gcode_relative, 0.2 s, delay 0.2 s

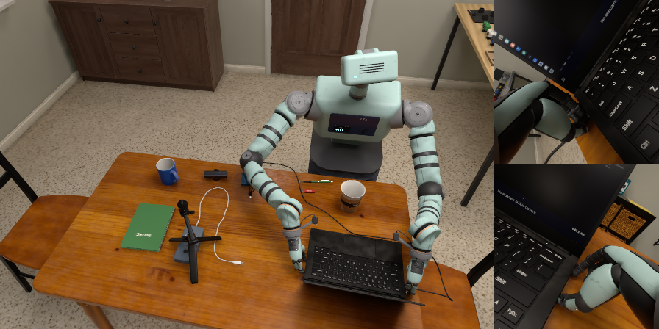R 694 -134 12, 2 34 -94, 100 -4 0, 21, tips 14 16 104, 14 62 105, 5 37 62. L 711 212 13, 1 9 -100, -99 14 1, 7, tips 10 -29 104, 17 -48 105, 4 -48 106. Base. Camera 1382 -144 1151, -70 -17 -69, -20 98 -4

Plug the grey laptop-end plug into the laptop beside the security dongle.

T1 G91 G1 X-0.4 Y-3.2 Z-0.5 A0.0 B0.0 C0.0 S21.7
T1 M100 (thumb) -1.1 -0.8 -0.8
T2 G91 G1 X0.2 Y1.4 Z0.0 A0.0 B0.0 C0.0 S0.0
